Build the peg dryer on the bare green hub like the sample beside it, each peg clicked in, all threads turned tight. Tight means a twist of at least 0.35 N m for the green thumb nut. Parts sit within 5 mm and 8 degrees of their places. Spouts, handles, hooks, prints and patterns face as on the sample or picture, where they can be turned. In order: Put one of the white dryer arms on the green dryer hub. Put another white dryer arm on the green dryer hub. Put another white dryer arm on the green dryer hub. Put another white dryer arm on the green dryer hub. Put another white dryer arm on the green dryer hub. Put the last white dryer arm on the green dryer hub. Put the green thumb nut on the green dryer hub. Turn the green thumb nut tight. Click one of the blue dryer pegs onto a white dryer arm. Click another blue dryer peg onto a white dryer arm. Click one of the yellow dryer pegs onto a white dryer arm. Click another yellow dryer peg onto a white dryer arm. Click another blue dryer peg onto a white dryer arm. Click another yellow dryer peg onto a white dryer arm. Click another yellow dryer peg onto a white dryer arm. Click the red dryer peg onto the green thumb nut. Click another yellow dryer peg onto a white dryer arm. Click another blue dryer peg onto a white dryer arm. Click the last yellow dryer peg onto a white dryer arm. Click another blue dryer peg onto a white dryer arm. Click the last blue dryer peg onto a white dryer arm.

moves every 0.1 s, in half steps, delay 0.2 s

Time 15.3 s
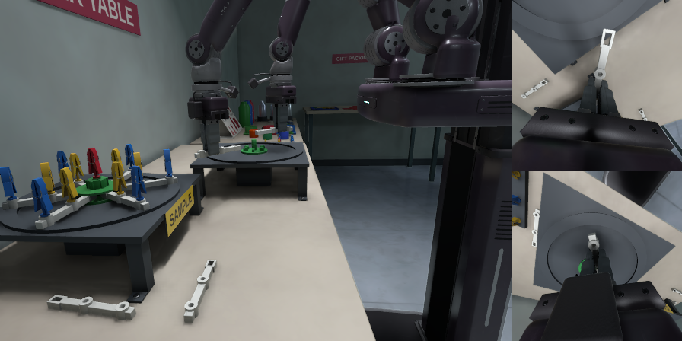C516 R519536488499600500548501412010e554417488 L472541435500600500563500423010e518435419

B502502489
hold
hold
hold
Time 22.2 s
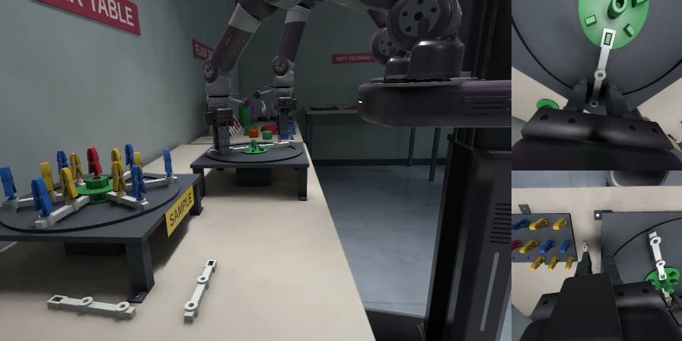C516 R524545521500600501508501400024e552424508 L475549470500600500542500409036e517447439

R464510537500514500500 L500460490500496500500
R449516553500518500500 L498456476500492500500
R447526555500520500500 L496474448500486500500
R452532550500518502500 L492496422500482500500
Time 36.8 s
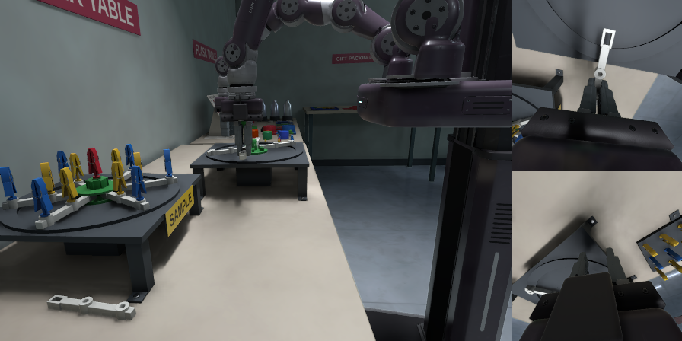C516 R475545522501600499548501588036e530447507 L493541440499600499599500489010e528425423

L510502551
L506508525
L502506510
hold
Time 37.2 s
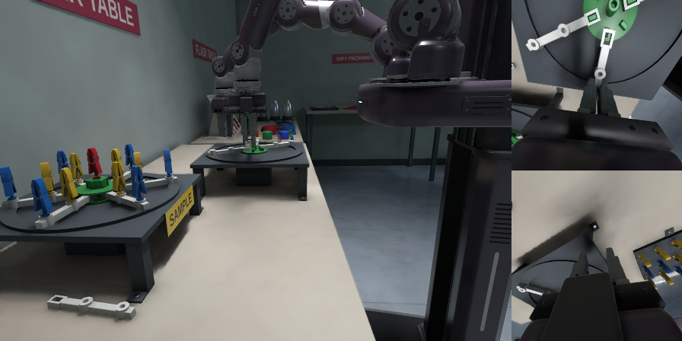C516 R473545524500600499540501591036e529448507 L496540455500600500599500490010e529427430

hold
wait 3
R501498496 L501500496
hold
hold
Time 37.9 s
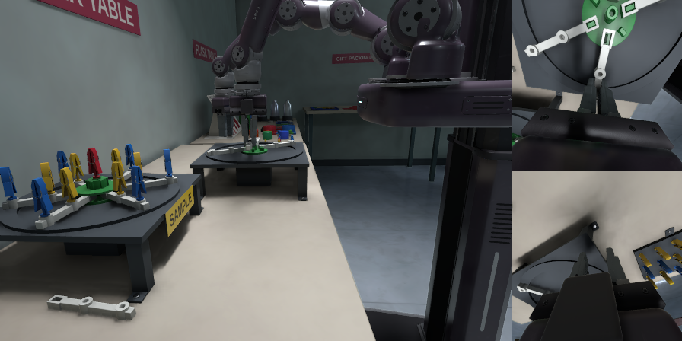C516 R473545523500600499541501591036e529448507 L496541456500600500599500489010e529428430

hold
L500510498
L500520498
L501518498
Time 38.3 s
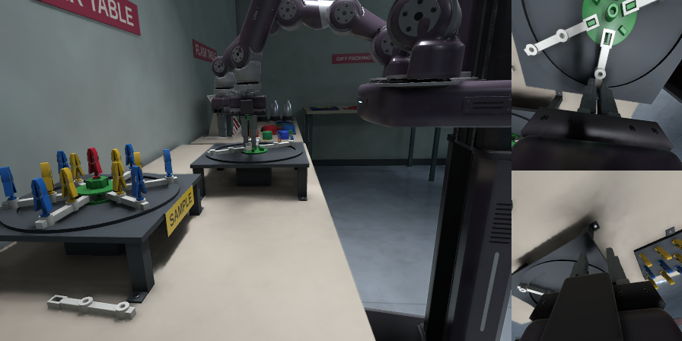C516 R473545523500600499541501591036e529448507 L496541455500600500599500489010e529428430

L502508500
L502502500
hold
hold
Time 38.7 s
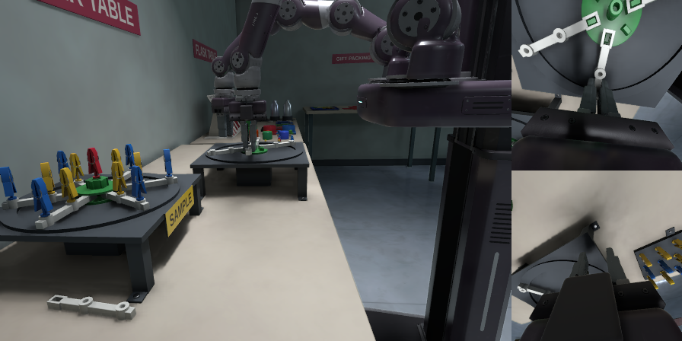C516 R473545523500600499541501591036e529448507 L495545455500600500599500490010e528430431

L501500498
L502502500
hold
L502504501
L502510501
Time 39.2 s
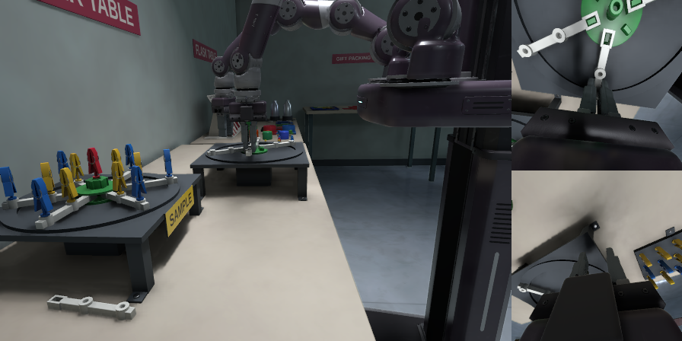C516 R473545523500600499541501591036e529448507 L495545455500600500599500490010e527431431

L502516500
L501514498
L501510498
L502504500
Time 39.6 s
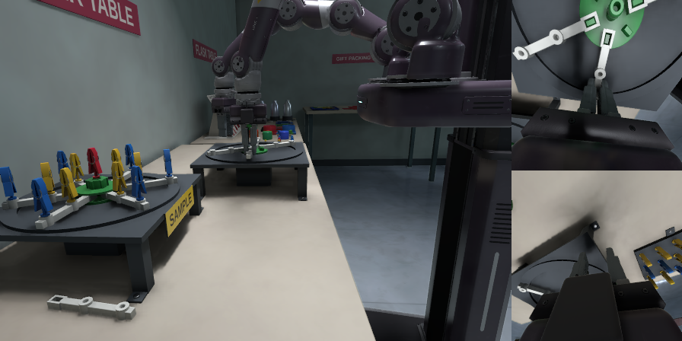C516 R473545523500600499541501591036e529448507 L496548456500600500599500489010e526433432

hold
hold
L502502500500500500514
hold
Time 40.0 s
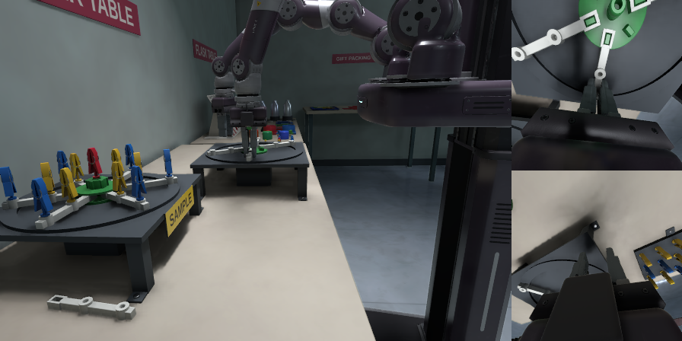C516 R473545523500600499541501591036e529448507 L496549456500600500599500489010e526433432

hold
L501498498
L503496497
L501486498500498500500
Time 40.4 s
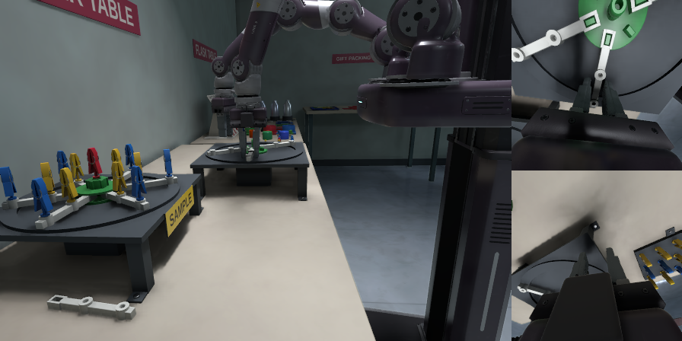C516 R473545523500600499541501591036e529448507 L496549456500600500599500489024e526433432

L501474498500496500500
L498460490500488500500
L494454481500482500500
L486462464500474500500
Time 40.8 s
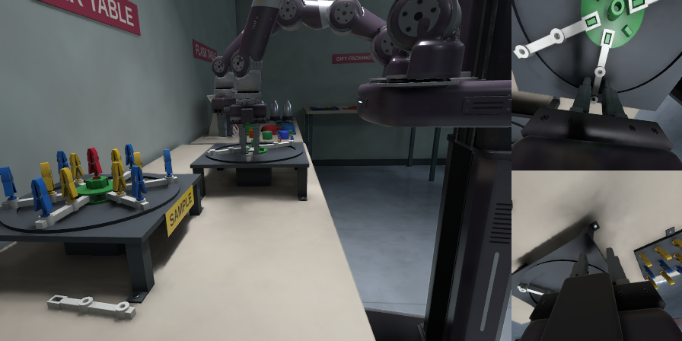C516 R473545523500600499541501591036e529448507 L495544455500600500600500493024e528430431

L479474447500468500500
L472480435500462500500
L469480429498460499500
L468480425498460499500
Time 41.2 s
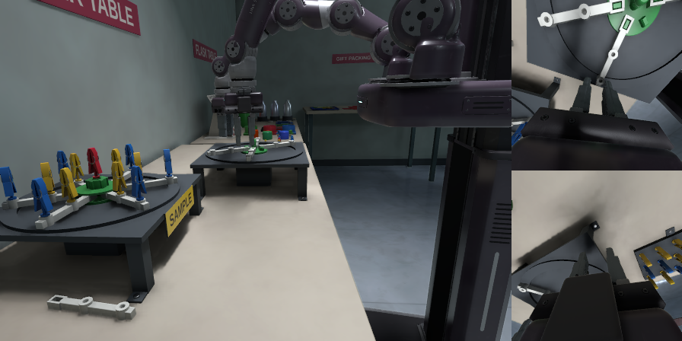C516 R473545523500600499541501591036e529448507 L491538445500600501599500516024e527425423

L468480425498460500500
L468480425499460502500
L468480425498460500500
L469480427500460500500
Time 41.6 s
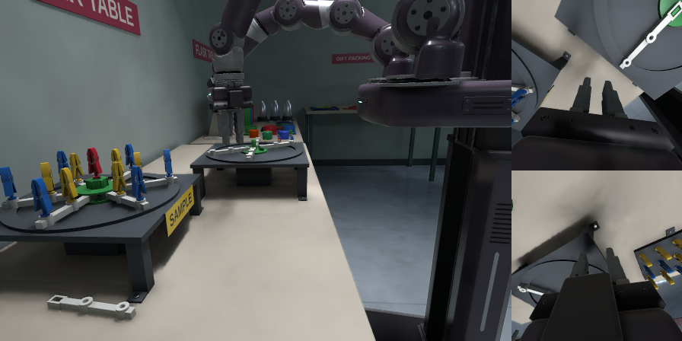C516 R473545523500600499541501591036e529448507 L484534430500600500590500544024e525423414

L468480425500460500500
L468478425498460500500
L469480427498460500500
L469480429498462500500
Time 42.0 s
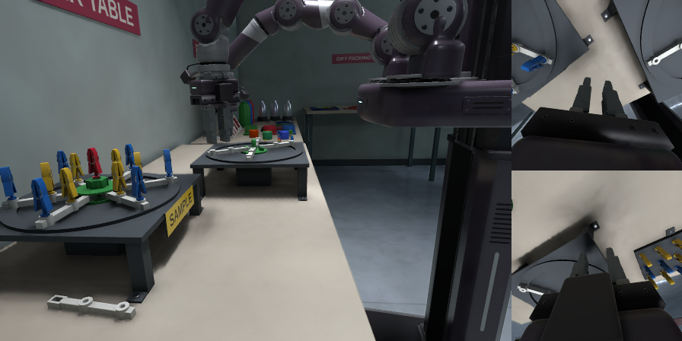C516 R473545523500600499541501591036e529448507 L477530414501600501573499568024e523422405

L472482433498464500500
L480486449498472500500
L488490468498482500500
L494494485
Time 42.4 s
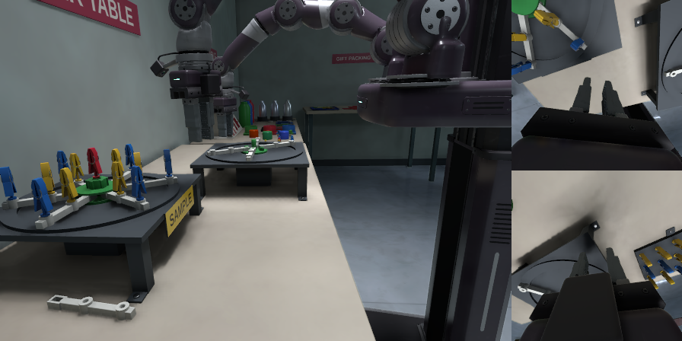C516 R473545523500600499541501591036e529448507 L471527401501600501554499584024e522422398

hold
hold
hold
hold
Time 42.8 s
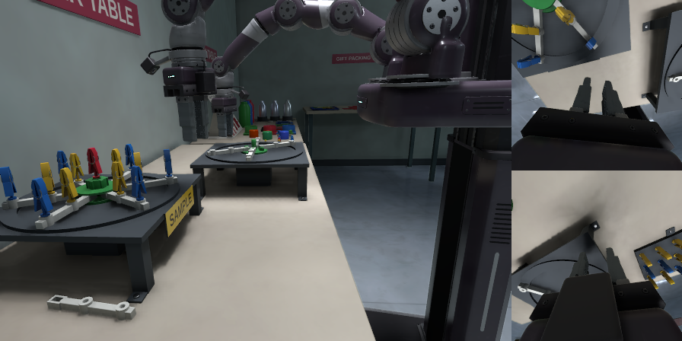C516 R473545523500600499541501591036e529448507 L470526399501600500551500586024e521422397

hold
L502498501
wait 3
B503502503
B510508511
B521517522
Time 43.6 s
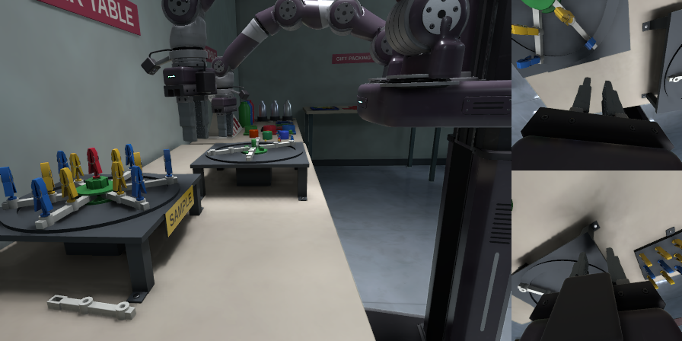C516 R473545523500600499540501591036e529448506 L470526399500600500551500586024e521422397

B531525534
L494506493 B540532543
B546538550
R500498498 B548540553
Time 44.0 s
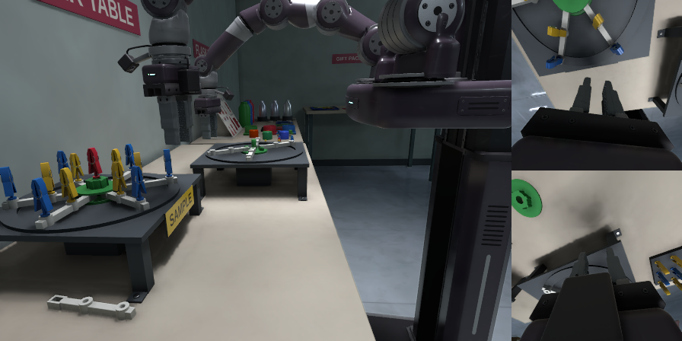C516 R452545504500600499532501595036e509449493 L460526381500600500543500590024e511422383

B547540553
B544538550
B539533544
B531525534
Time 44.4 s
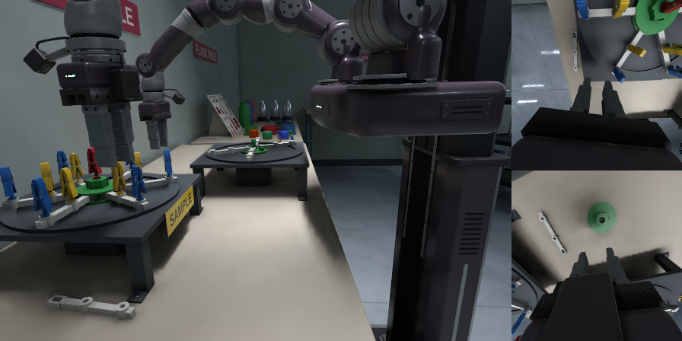C516 R420545468500600499517501599036e479448466 L447527348501600500529500596024e498422358

B522517524
B510508511
hold
hold
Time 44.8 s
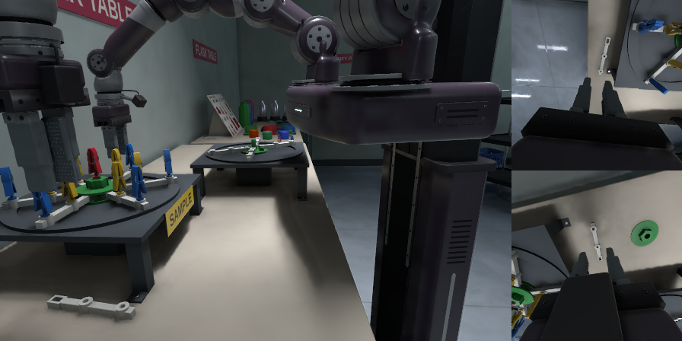C516 R406545449501600500510500600036e466448452 L443527331501600501521499598024e493422346

hold
hold
hold
hold
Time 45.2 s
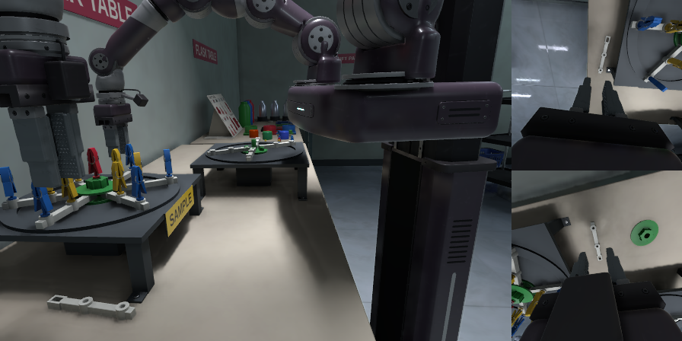C516 R407545450500600499510501600036e466448452 L444526332500600500522500598024e493422346

hold
hold
hold
hold
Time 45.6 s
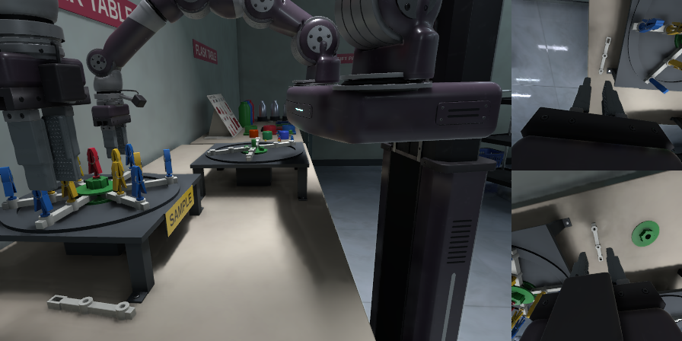C516 R407545450500600499510501600036e466448452 L443526332501600500522500598024e493422346

R502510500 L502514500
R504526499 L502532500
R505550497 L504562499
R505570495 L503584497
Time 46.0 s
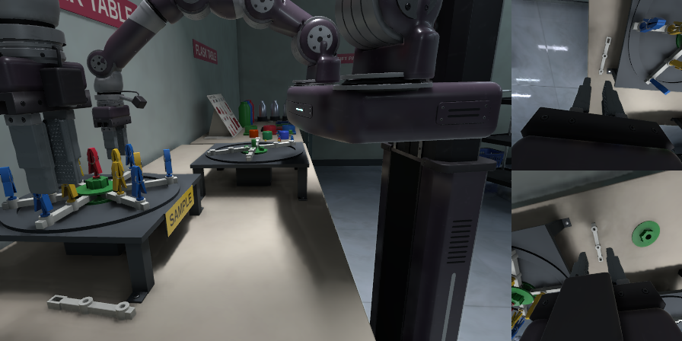C516 R407547450500600499510501600036e465450452 L443530332501600500522500598024e491424345

R504580493 L505602497
R505576495 L505608497
R505556497 L505606497
R504536499 L505598497500498502500
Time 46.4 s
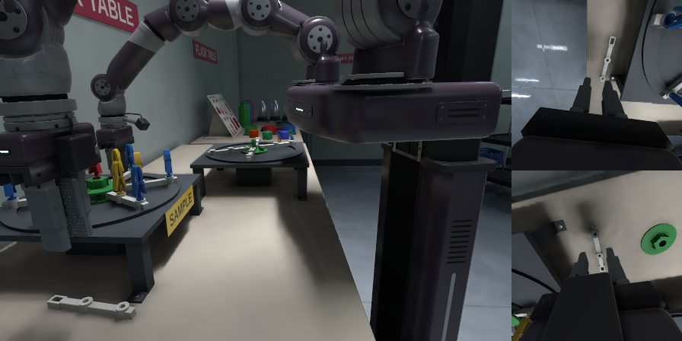C516 R408563449501600499510501600036e462461451 L444550331501600500522499598024e483436343

R502516500 L504574499
L502548500
L502524500
hold
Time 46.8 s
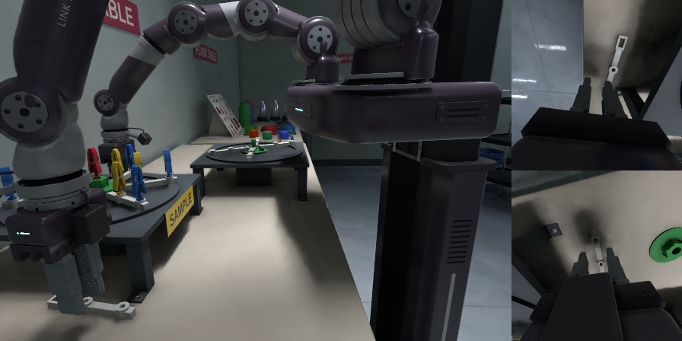C516 R408568448500600499510501600036e462465451 L444567331501600501521499598024e478449340

L502500500
hold
hold
R502504501 L501498506502500500500
R502510501 L502500510508500498500
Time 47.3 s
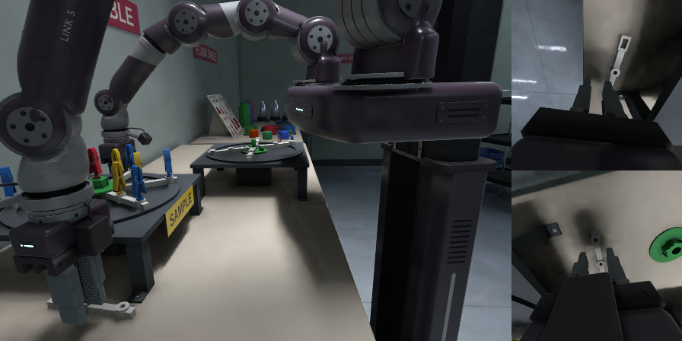C516 R408568448500600499510501600036e462465451 L444568330501600501521499598024e478450340

R505520503500498500500 L506500515514502497500
R505526503 L508500519519502495500
R505524503 L507500523521502495500
R503514503 L507502523522502497500
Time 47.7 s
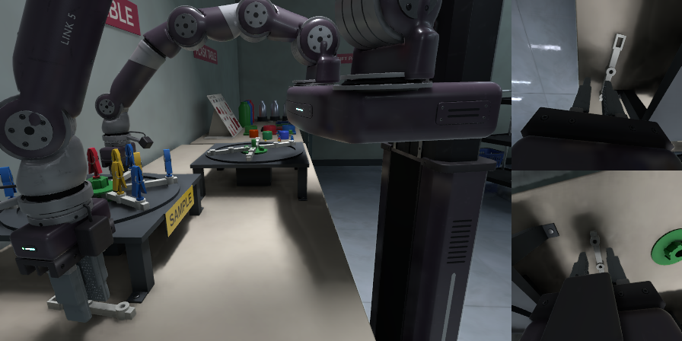C516 R409572449501600499509501600036e461468451 L445568333503600509521490597024e478451339

R502506501 L506508519520502497500
L505514513514502497500
L504518509508502498500
L503516503
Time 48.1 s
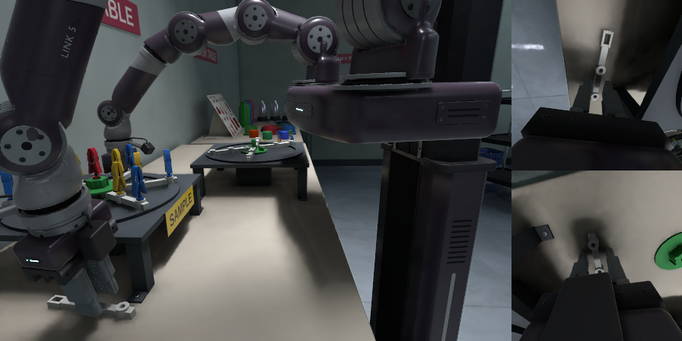C516 R409575449500600499509501600036e461470451 L446570337506597522522477595024e477455336

hold
hold
L502498501
R502498501
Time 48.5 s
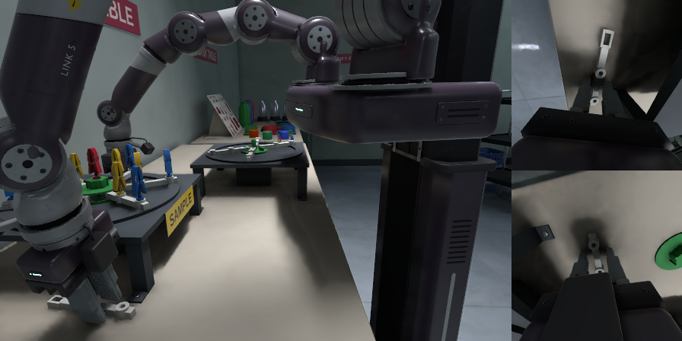C516 R409575449500600499509501600036e461470451 L446573337506597524523476594024e477457336

hold
hold
R502498501
hold
hold
L502498500500500500476
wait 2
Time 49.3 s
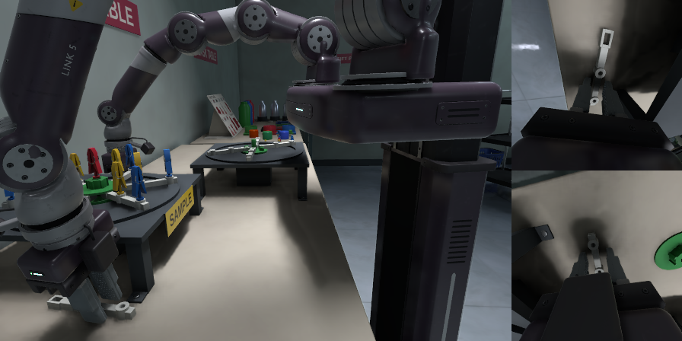C516 R409575449500600499509501600036e461470451 L446573337506597524523476594012e477457336

hold
L502496501
L502494501
L501488498498500500500
L499482494494500501500
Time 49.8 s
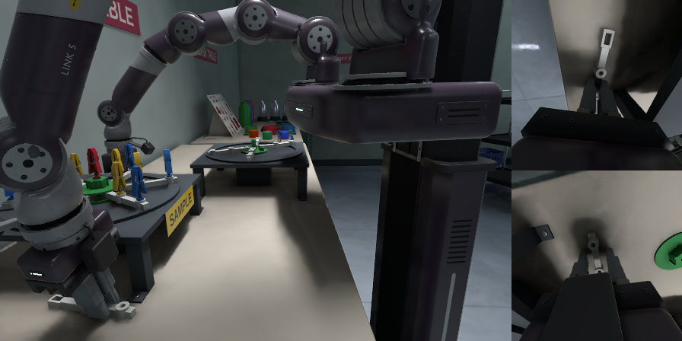C516 R409575449500600499509501600036e461470451 L446572337506597524523476594011e477457336

L497482488488500503500
L498484482481500505500
L496486476477498505500
L496488476477498505500
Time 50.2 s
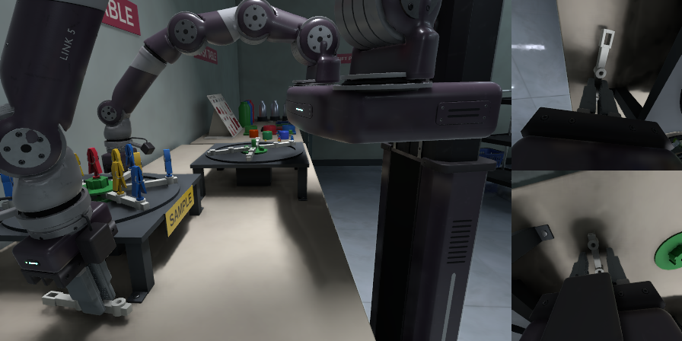C516 R409575449500600499509501600036e461470451 L446569335504599516523484596011e477453337

L497492478479500505500
L499494486484500504500
L499494494
hold
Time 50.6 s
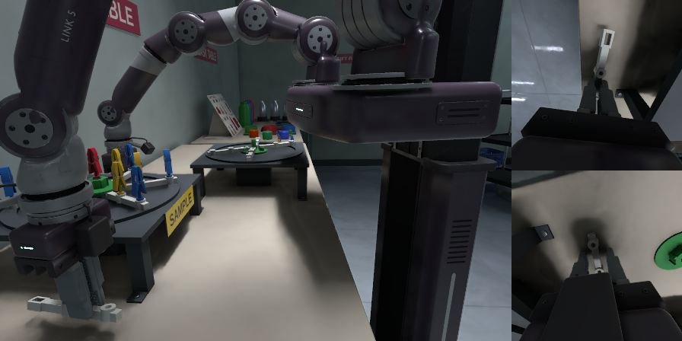C516 R409575449500600499509501600036e461470451 L445568330501600501523499597011e478450340

L502498500
hold
hold
R502498501500500500464
hold
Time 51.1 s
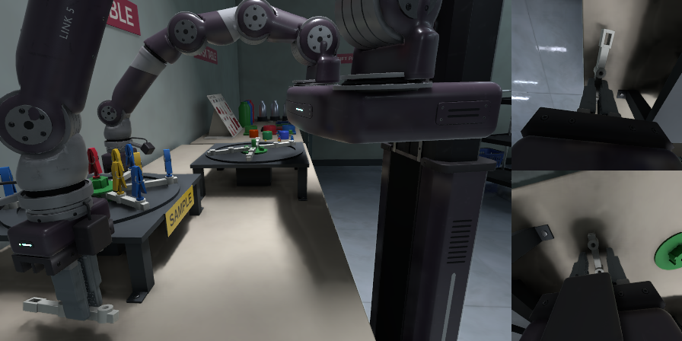C516 R409575449500600499509501600036e461470451 L445567330501600501523499597011e478449340

hold
hold
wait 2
R502494501 L502490500
R505486503 L502476500
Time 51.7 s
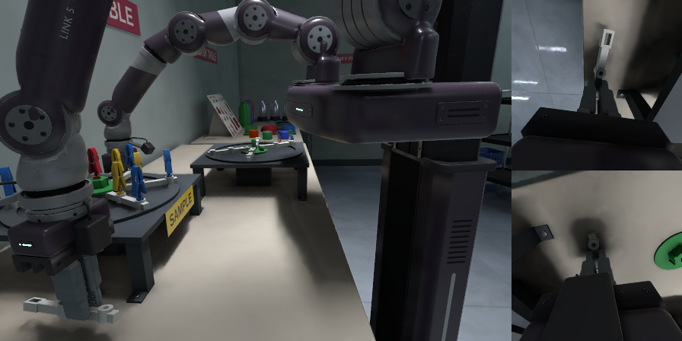C516 R409575449500600499509501600010e461470451 L445567330501600501523499597011e478449340

R517470510500504500500 L502450501
R534450523500508500500 L502420501
R549432534500512500500 L502398501
R562424545500516500500 L502388501
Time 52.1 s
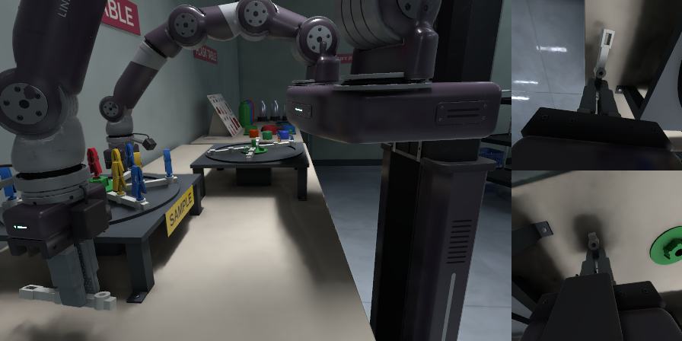C516 R412569451500600499512501599010e463462453 L445558330500600501523499597011e481442341

R569422550500518498500 L502386501
R571424551500518498500 L502390500500500498500
R576428554500518498500 L502408500
R581440557501518498500 L502436500
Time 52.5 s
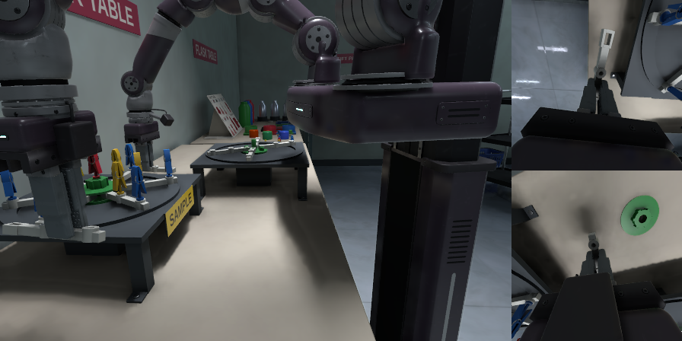C516 R425553461499600499524501597010e471442459 L445535330500600500523500597011e490426344

R584452560501518498500 L500464500
R589466563500520498500 L500484500
R592476567500520498500
R596482568501518498500
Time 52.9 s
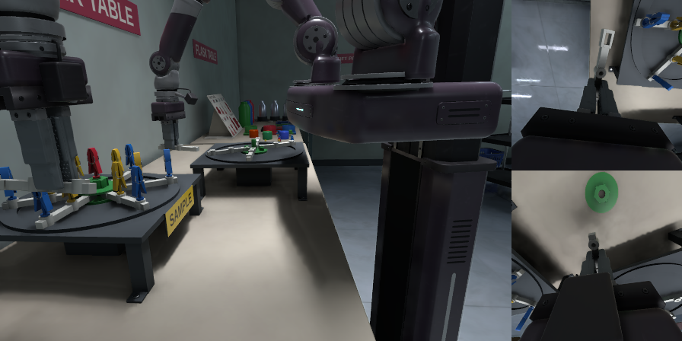C516 R442543473499600499536502593010e483428466 L445526330501600500523499597011e493422345

R596486568501518498500
R596488568501518498500
R591490565501518498500
R584494560501518498500
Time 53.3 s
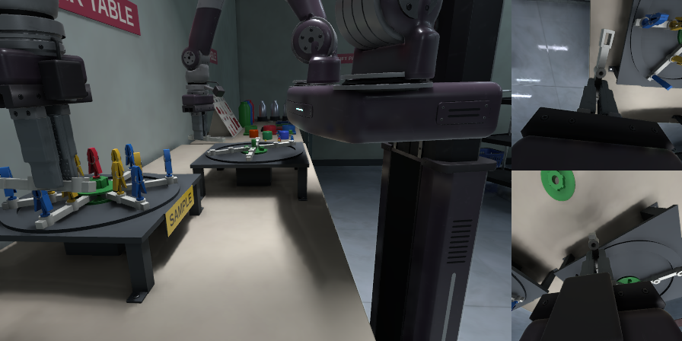C516 R462540487499600499548502587010e494421474 L445526330501600500523499597011e493422345

R569502550502514500500
R545510533502508500500
R523512517
R510508506500502498500
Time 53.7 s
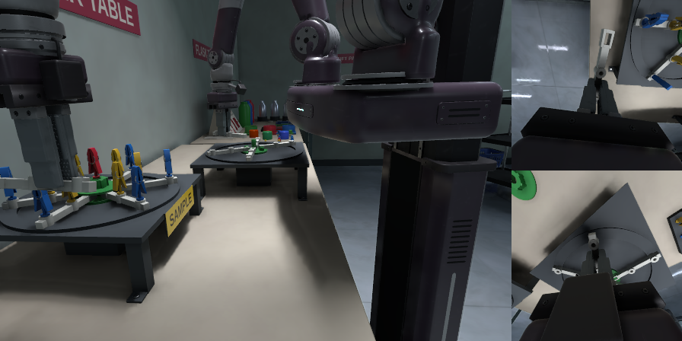C516 R476540497499600499557501582010e501419481 L445526330501600500523500597011e493422345

R504502501
R502500500
hold
hold
hold
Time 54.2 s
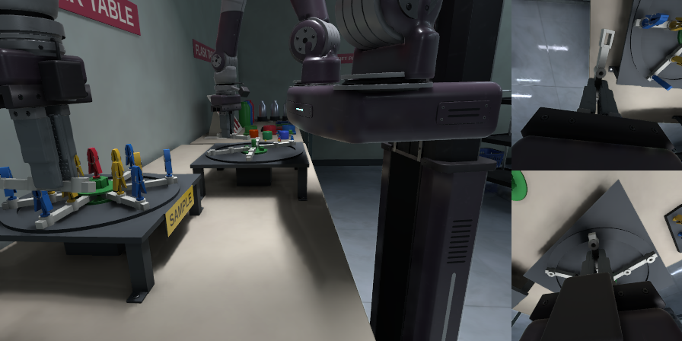C516 R477542498500600499557501582010e500420482 L445526330501600500523500597011e493422345

hold
hold
hold
R501498498 L501498498
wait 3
R503508495
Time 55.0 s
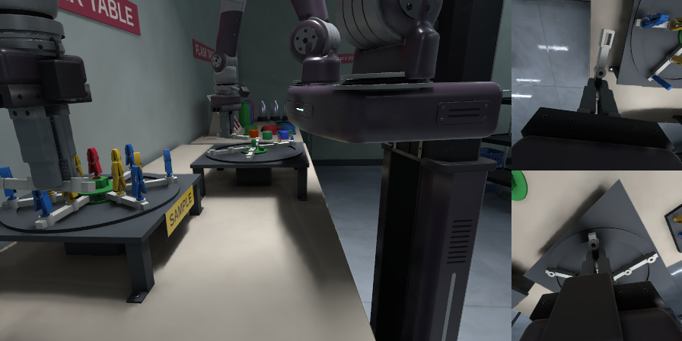C516 R477542498500600499557501582010e500420482 L445526330501600500523500597011e493422345

R502516491500502500500
R503514493
R501508498
hold
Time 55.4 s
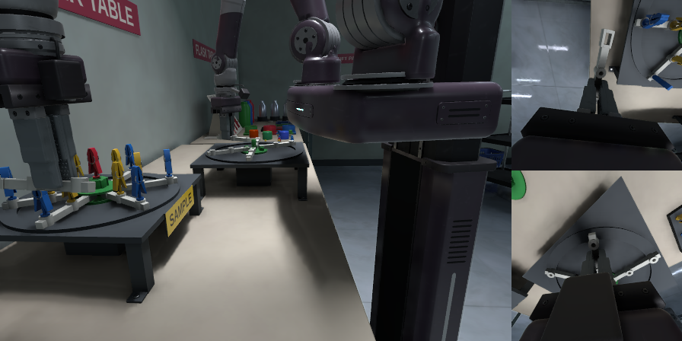C516 R477544497500600499558501581010e499422482 L445526330501600500523500597011e493422345

R502500500
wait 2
R504500499
R504504499
R504510499
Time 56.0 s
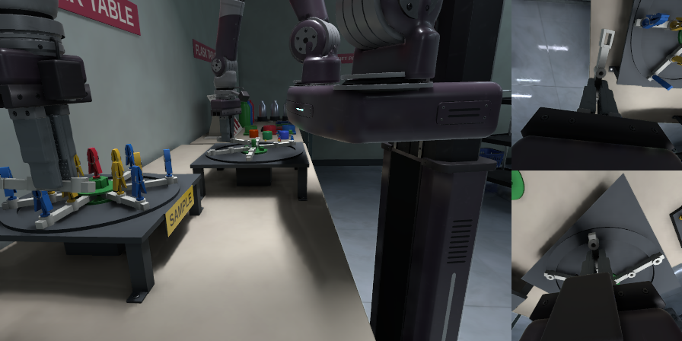C516 R477545497500600499558501581010e498422482 L445526330501600500523500597011e493422345

R502516501
R502516501
R502512500
R502506500
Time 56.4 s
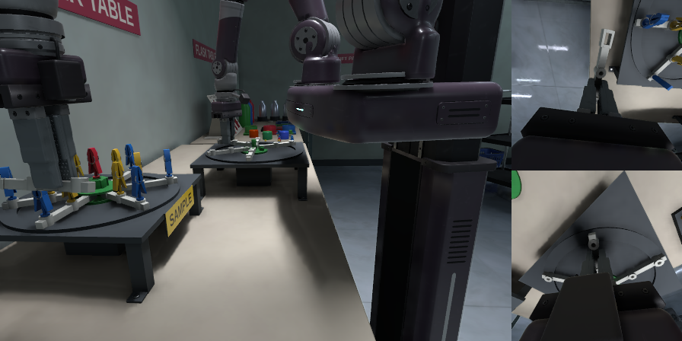C516 R477548497500600499558501581010e497425484 L445526330501600500523500597011e493422345

hold
hold
hold
R502500500500500500540
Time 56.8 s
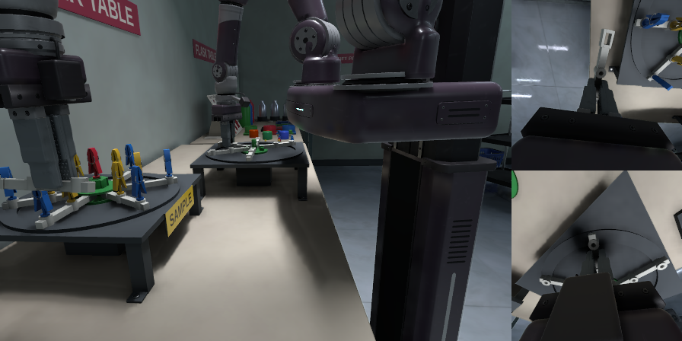C516 R477549497500600499558501581010e496425484 L445526330501600500523500597011e493422345

R502500500500500500540
R502500500500500500540
R500498500500500502515
hold
